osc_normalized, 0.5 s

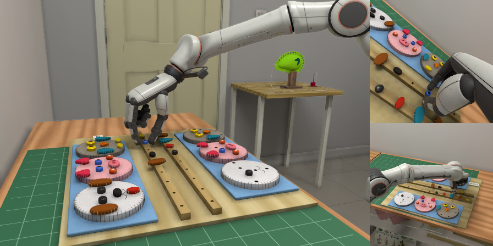R 751 -359 38, 9 1 -100, 99 8 9, 6, tips 21 47 176, 22 86 178, 9 62 106, -14 57 94, -30 56 85. Base. Camera 909 497 321, -30 -92 -26, -95 31 1

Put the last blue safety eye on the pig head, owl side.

[0.000, 0.000, 0.000, 0.000, 0.000, 0.000, 1.00, 0.001, 0.026, 0.000, 0.008, -0.043, 0.002, 0.000, 0.000, 0.000, 0.000, 0.000, 0.000, 0.000, 0.000, 0.000, 0.000, 0.000, 0.000]
